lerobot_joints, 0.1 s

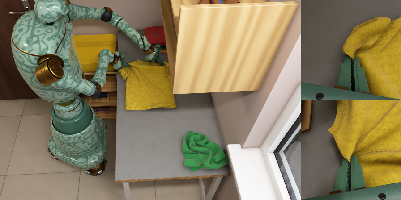R joints 37 -13 -79 75 145 83 65, 421 192 825, 65 27 -71, 6 -95 -30, 3. L joints 70 31 -93 67 54 -34 -153, 657 181 827, 63 -23 -75, -59 -77 -26, 2. Torso joints 356. Base. Camera 430 -1213 2193, 6 62 -78, 99 -10 0
{"right_j1.pos": 37.2, "right_j2.pos": -12.7, "right_j3.pos": -78.8, "right_j4.pos": 74.6, "right_j5.pos": 145.4, "right_j6.pos": 82.7, "right_j7.pos": 64.6, "right_grip.pos": 3, "left_j1.pos": 69.5, "left_j2.pos": 30.6, "left_j3.pos": -93.4, "left_j4.pos": 67.2, "left_j5.pos": 54.0, "left_j6.pos": -33.8, "left_j7.pos": -152.9, "left_grip.pos": 2, "t1.pos": 355.9, "forward.pos": 0.0, "left.pos": 0.0, "turn_left.pos": 0.0}

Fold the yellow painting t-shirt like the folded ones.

{"right_j1.pos": 37.2, "right_j2.pos": -12.7, "right_j3.pos": -78.7, "right_j4.pos": 74.6, "right_j5.pos": 145.4, "right_j6.pos": 82.7, "right_j7.pos": 64.5, "right_grip.pos": 0, "left_j1.pos": 69.5, "left_j2.pos": 30.5, "left_j3.pos": -93.4, "left_j4.pos": 67.1, "left_j5.pos": 54.1, "left_j6.pos": -33.7, "left_j7.pos": -153.0, "left_grip.pos": 0, "t1.pos": 355.9, "forward.pos": 0.0, "left.pos": 0.1, "turn_left.pos": 0.0}
